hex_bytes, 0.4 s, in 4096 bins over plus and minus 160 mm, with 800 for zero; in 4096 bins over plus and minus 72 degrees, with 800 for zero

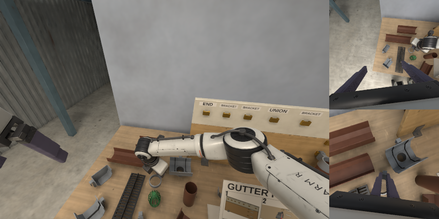R -21 612 374, 18 96 23, 77 1 -64, 14. L -313 265 197, -3 94 34, 99 0 11, 128. Base. Camera 657, 0 54 84, 100 0 0

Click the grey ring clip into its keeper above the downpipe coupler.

A5B95442A82B7EA758FEF800800800800800800000800800800
